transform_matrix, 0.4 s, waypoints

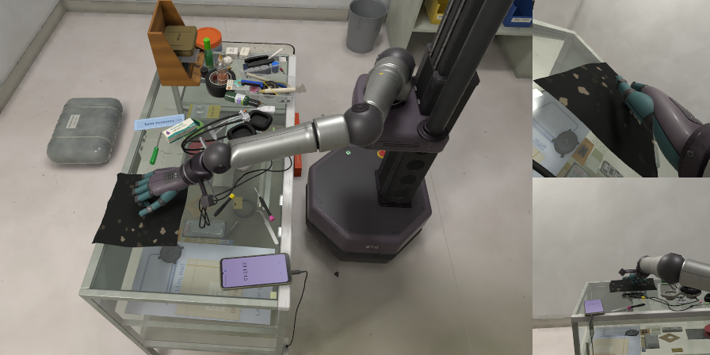R 705 432 738, 33 3 -94, 92 23 33, 0, tips 64 96 79, 23 80 105, 5 85 111, -13 78 106, -31 68 91. Camera 385 966 1631, 3 -58 -81, -100 -6 0
matrix: -0.225 0.915 0.334 0.705 0.973 0.230 0.026 0.432 -0.053 0.331 -0.942 0.738; gripper: 0.000; thumb: 0.064 0.096 0.079; index: 0.023 0.080 0.105; middle: 0.005 0.085 0.111; ring: -0.013 0.078 0.106; little: -0.031 0.068 0.091

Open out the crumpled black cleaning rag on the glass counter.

matrix: -0.225 0.917 0.330 0.696 0.973 0.230 0.026 0.432 -0.053 0.327 -0.943 0.735; middle: 0.005 0.084 0.111; ring: -0.014 0.078 0.105; little: -0.032 0.069 0.092
